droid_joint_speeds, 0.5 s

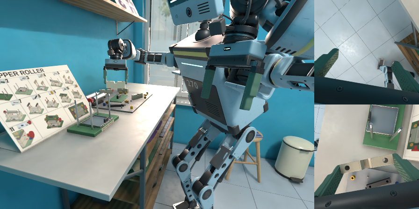R joints 112 65 -71 114 -77 81 -25, 479 -251 189, 12 41 -91, 96 -27 0, 99. L joints 140 85 -78 132 103 -109 48, 350 394 267, 19 8 -98, 1 -100 -8, 110. Torso joints 383. Base. Camera 643 670 370, -39 -86 -32, -91 40 4

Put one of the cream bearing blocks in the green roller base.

[0.19, -0.34, -0.10, -0.20, -0.28, -0.02, 0.82, 0.19, -0.01, 0.00, -0.01, 0.00, -0.01, 0.01, 0.00, 0.00, 0.003, 0.000, 0.000, 0.000]
